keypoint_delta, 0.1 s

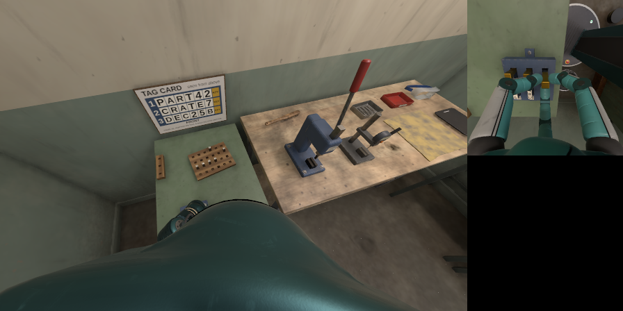R -125 686 120, 7 100 2, -22 4 -98, 13, tips 0 -14 152, 13 8 152, -13 7 152. Base. Camera 787, 0 84 54, 100 0 0

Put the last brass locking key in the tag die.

R498510500498501486504500511t500506497i493496496m507496496 B500500500
